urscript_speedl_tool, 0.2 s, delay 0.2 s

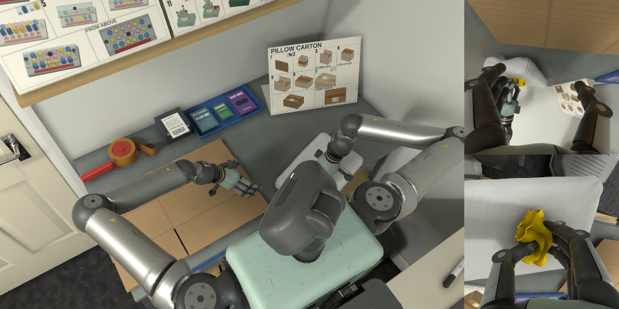R 331 1182 682, -14 99 -1, -63 -10 -77, 10, tips 0 -11 142, 23 10 146, 0 17 147, -23 9 145. L 55 1138 663, 63 70 35, -51 3 86, 113, tips 0 66 145, 23 -65 146, 0 -65 147, -23 -65 147. Camera 1258, 0 83 56, 100 -1 0

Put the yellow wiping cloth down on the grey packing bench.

speedl(in_tool([-0.209, -0.028, -0.117, 0.00, 0.01, 0.03]), a=5) # right
rq_move(255) # right
set_thumb([0.000, 0.000, 0.000]) # right
set_index([0.000, 0.000, 0.000]) # right
set_middle([0.000, 0.000, 0.000]) # right
set_ring([0.000, 0.000, 0.000]) # right
speedl(in_tool([0.187, 0.066, -0.239, 0.31, -0.40, -0.75]), a=5) # left
rq_move(0) # left
set_thumb([0.000, 0.017, -0.002]) # left
set_index([0.000, 0.000, 0.000]) # left
set_middle([0.000, -0.005, 0.000]) # left
set_ring([0.000, 0.000, 0.000]) # left
